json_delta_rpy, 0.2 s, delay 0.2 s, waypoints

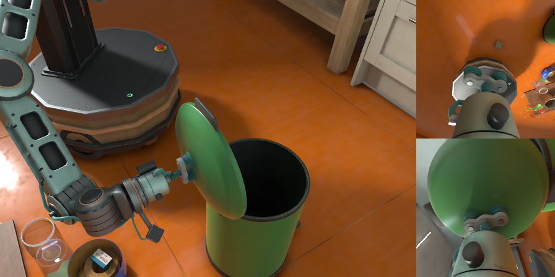R 520 -576 476, 71 70 6, 4 4 -100, 40. L 407 98 580, 0 0 -100, 0 -100 0, 40. Camera 659 -1000 1010, -17 68 -72, 97 25 0

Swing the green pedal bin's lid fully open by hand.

{"right": {"position": {"x": -11.4, "y": -9.4, "z": -3.6}, "rotation": {"roll": -0.5, "pitch": 0.6, "yaw": -0.2}}}
